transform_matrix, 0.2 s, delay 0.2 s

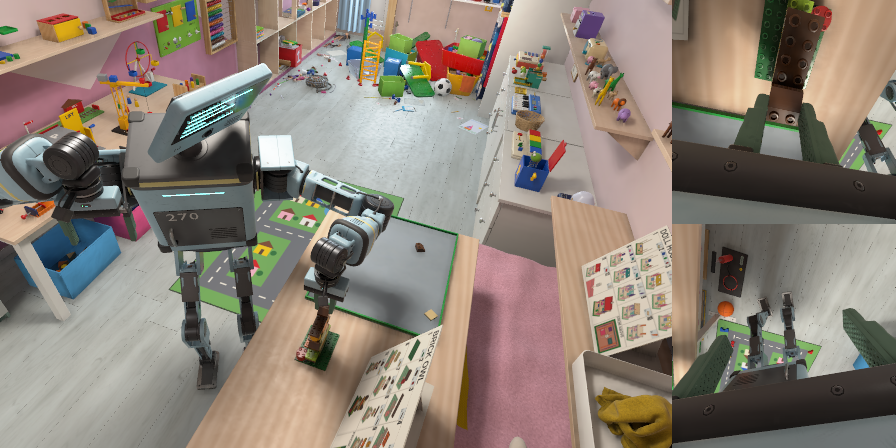R 399 -164 425, 0 0 -100, 0 -100 0, 110. L 452 342 158, -2 1 -100, -50 -86 0, 30. Base. Camera 1150 167 1081, -73 19 -65, 19 98 8
right matrix: 1.000 0.000 0.002 0.399 0.000 -1.000 0.001 -0.164 0.002 -0.001 -1.000 0.425; gripper: 0.110
left matrix: 0.865 -0.502 -0.017 0.452 -0.502 -0.865 0.008 0.342 -0.018 0.002 -1.000 0.158; gripper: 0.030
base: 0.000 0.000 0.000

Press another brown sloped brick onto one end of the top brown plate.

right matrix: 1.000 0.000 0.002 0.400 0.000 -1.000 0.001 -0.164 0.002 -0.001 -1.000 0.425
left matrix: 0.865 -0.502 -0.016 0.452 -0.502 -0.865 0.008 0.341 -0.018 0.001 -1.000 0.145; gripper: 0.000
